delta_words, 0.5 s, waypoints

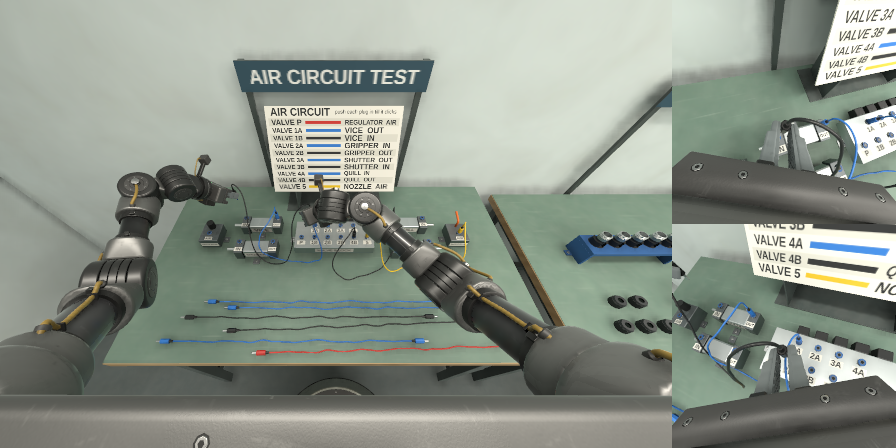R -75 596 513, -34 77 55, 85 0 52, 12. L -353 591 596, 30 76 58, 89 0 -46, 12. Base. Head 0 52. Camera 776, 0 78 62, 100 0 0

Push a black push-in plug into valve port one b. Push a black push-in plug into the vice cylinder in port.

R right 8 down 46 tipaway 0 close 12 L down 42 tipaway 0 close 12 B500500500
